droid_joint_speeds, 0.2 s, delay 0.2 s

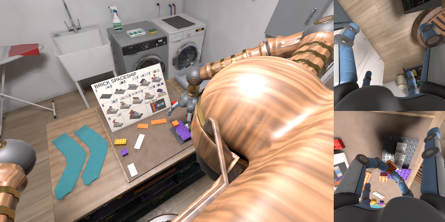R joints 101 103 -122 126 81 -57 -99, 364 -588 963, 1 -1 -100, -53 84 -1, 17, tips 0 -18 163, 126 0 173, 0 19 163, -115 0 177. L joints -28 76 87 116 -79 -98 4, 555 476 1066, 0 0 -100, 0 -100 0, 195, tips 0 110 179, 110 0 179, 0 -110 179, -110 0 179. Torso joints 423. Base. Head -50 48. Camera 86 -63 1665, 43 -50 -75, -76 -65 0

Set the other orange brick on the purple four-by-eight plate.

[-0.09, -0.02, -0.22, 0.40, -0.45, 0.02, -0.53, 0.99, 0.000, 0.000, 0.000, 0.000, 0.000, 0.000, 0.000, 0.000, 0.000, 0.000, 0.000, 0.000, 0.00, 0.00, 0.00, 0.00, 0.00, 0.00, 0.00, 0.00, 0.000, 0.000, 0.000, 0.000, 0.000, 0.000, 0.000, 0.000, 0.000, 0.000, 0.000, 0.000, 0.000, 0.000, 0.000, 0.00, 0.00, 0.00]
